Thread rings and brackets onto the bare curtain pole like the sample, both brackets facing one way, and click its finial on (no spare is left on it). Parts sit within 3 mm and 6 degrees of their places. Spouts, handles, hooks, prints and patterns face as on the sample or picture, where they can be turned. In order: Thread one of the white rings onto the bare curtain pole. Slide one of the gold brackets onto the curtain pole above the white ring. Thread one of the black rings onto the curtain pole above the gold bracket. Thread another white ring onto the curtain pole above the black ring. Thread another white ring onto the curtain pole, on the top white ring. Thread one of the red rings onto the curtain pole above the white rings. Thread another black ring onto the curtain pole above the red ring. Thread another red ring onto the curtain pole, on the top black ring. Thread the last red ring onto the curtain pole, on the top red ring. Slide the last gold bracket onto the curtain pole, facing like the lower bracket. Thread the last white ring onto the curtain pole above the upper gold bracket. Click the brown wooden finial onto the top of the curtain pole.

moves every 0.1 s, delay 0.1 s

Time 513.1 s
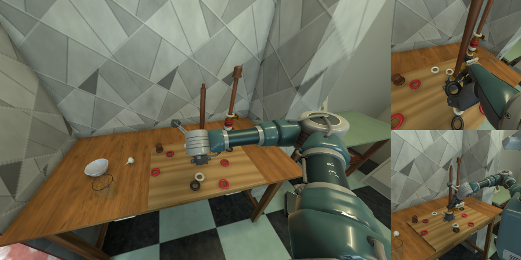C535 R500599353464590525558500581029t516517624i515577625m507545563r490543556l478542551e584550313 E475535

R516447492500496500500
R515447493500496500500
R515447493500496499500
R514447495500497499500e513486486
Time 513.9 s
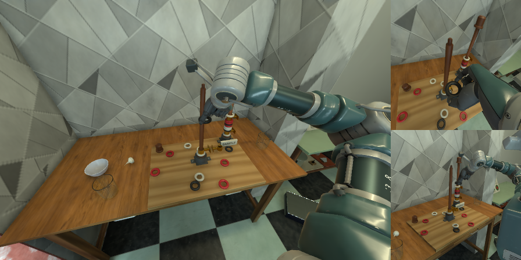C535 R512557351462590521549500587029t516517624i515577625m507545563r490543556l478542551e594541303 E475535

R504448516500497500500
R502450521500496499500e488482504
R498455529501496500500e484481506
R494462535501497500500
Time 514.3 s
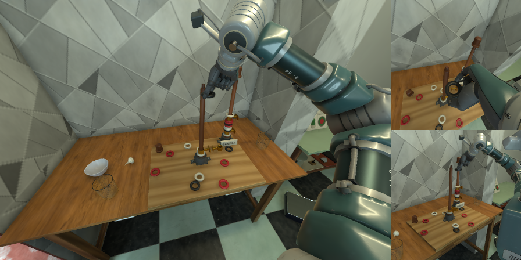C535 R513536359461590518544501590029t516517624i515577625m507545563r490543556l478542551e590534304 E475535

R492478536501498500500
R491492532501498500500
R494503521
R497508509
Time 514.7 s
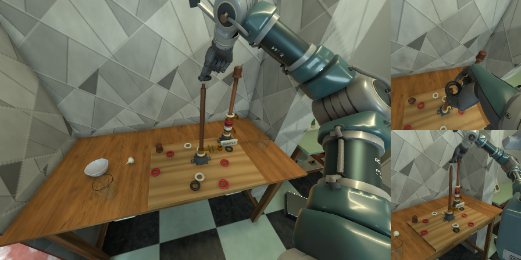C535 R511528373460590517540500591029t516517624i515577625m507545563r490543556l478542551e582529308 E475535

R499507501
R499503499t502509499i500491499
R499501499
hold
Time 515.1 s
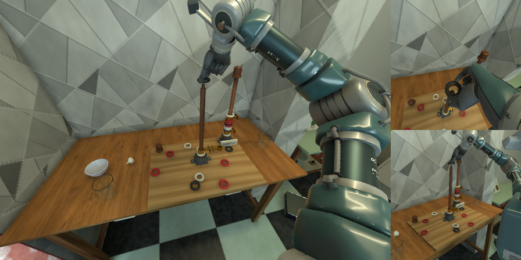C535 R510530375460590518541500591029t516517624i515577625m507545563r490543556l478542551e581530309 E475535

hold
hold
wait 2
R499499497t499509499
hold
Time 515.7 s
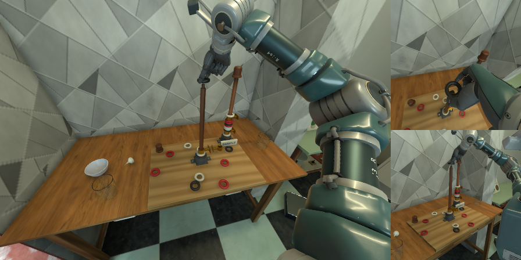C535 R510531375460590518541500591029t517517624i515577625m507545563r490543556l478542551e582530309 E475535

hold
hold
R499508497
R499517496
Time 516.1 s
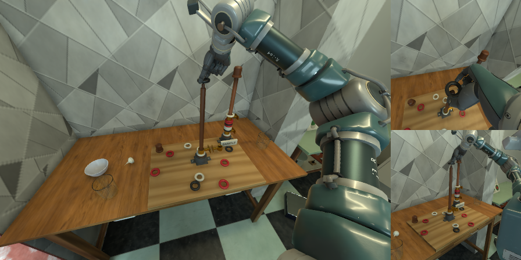C535 R510531375460590518541500591029t516517624i515577625m507545563r490543556l478542551e582530309 E475535

R499523496
R499526497
R499535498
R499543499
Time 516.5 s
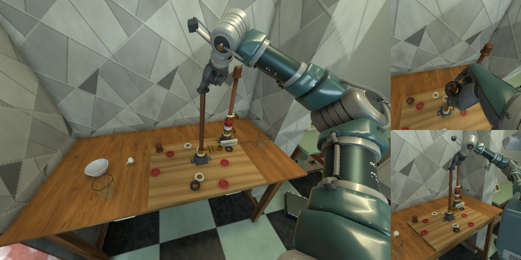C535 R510544374460590518541500591029t516517624i515577625m507545563r490543556l478542551e586536308 E475535

R500550499e514519495
R500552499e514518494
R500553498500499500500e512519495
R499553498e510519496
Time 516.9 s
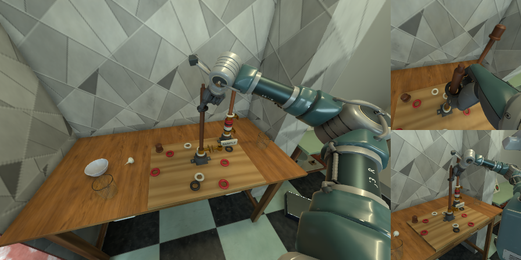C535 R510566374460590518541500591029t516517624i515577625m507545563r490543556l478542551e591544306 E475535

R499554499e507516497
R499553499
R500553499
R500553498
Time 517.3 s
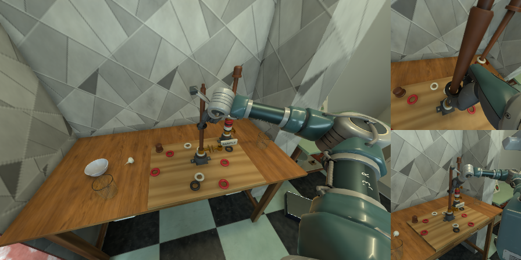C535 R510586374460590518540500591029t516517624i515577625m507545563r490543556l478542551e593548306 E475535

R500553499
R500551499500500501500
R500545499t499509499
R500537498
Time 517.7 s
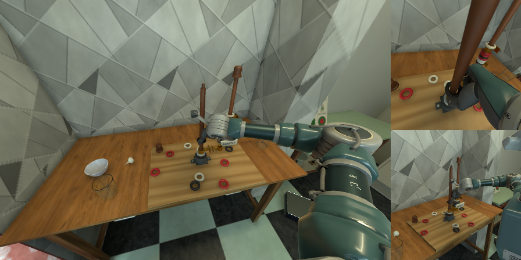C535 R510610375460590517540500591029t516517624i515577625m507545563r490543556l478542551e593557306 E475535

R499526498
R499516498
R499507499
R500503499
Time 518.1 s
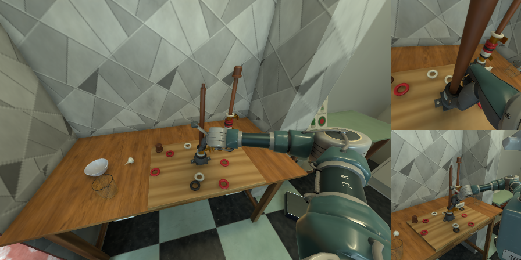C535 R510618374460590518540500591029t515517624i515577625m507545563r490543556l478542551e592559307 E475535

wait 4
R499499499
hold
R499499499
hold
hold
R499499499
R498499499
hold
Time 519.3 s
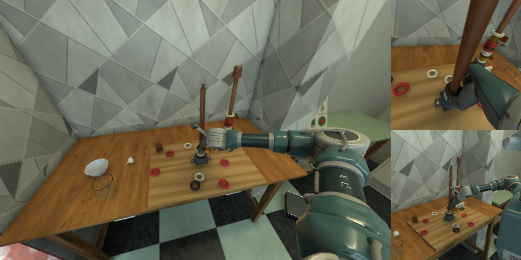C535 R510619375460590518541500591029t515517624i515577625m507545563r490543556l478542551e592559307 E475535

hold
hold
R499500498t500504500i501496500e500497502
R499501498t501500500i500499500
R499501499t500499500i500501500
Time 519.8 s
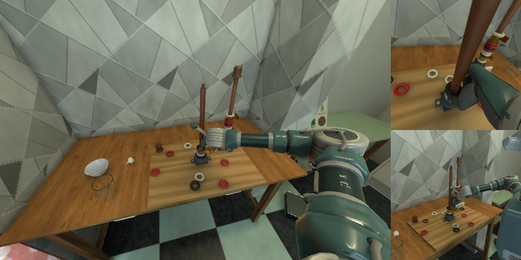C535 R510619375460590518541500591029t515517624i515577625m507545563r490543556l478542551e591559307 E475535

Rt500498500i500502500
Ri500502500
Rt500497500i500503500
Rt500492500i500508500m500499504r500498504l500499503
R500499498t500492500m500498507
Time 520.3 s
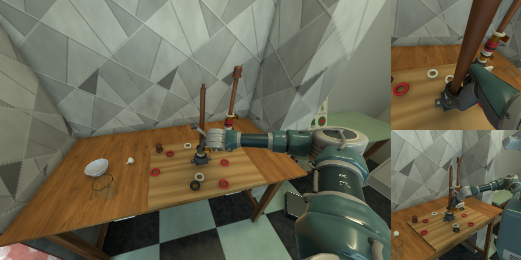C535 R510620375460590518540500591033t515515624i515580626m507545563r490543556l478542551e591559307 E475535

R505495496m500498508r500498507l501498506
R512490492t500497500m500500506r500500504
R519482482500503500500m500501504r500500504l500500503
R520477471500505500500m500501503r500500502l500500502
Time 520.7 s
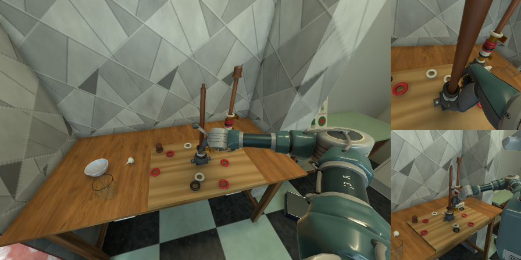C536 R512618373460590518541500591043t515507625i515587626m507543571r490541562l479540556e594558305 E475535

R504481462501508501500r500500502l500500502
R483489460501511501500r500500502
R461497471500512500500
R450503486500511500500r500499501l500500501e449496542
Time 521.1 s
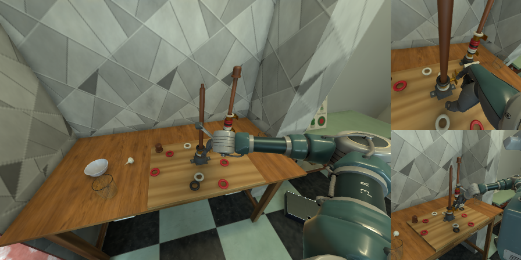C535 R514611360461589523551500586044t515506625i515587626m507544574r490541565l478540559e597558302 E475535

R446508503500511501500r500499501
R450509516500511501500
R456511526500510500500
R463512533501509500500
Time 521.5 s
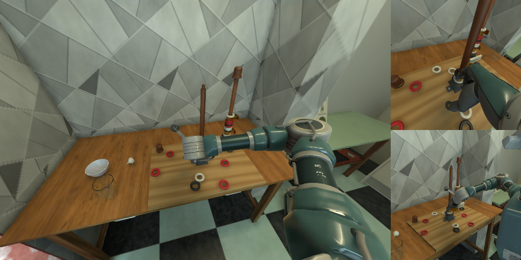C535 R492614362465589530566500576044t515506625i515587626m507544574r490540566l478539560e569559321 E475535

R471514540501510501500
R478517544501510501500
R487520547501510500500
R496522547501510500500
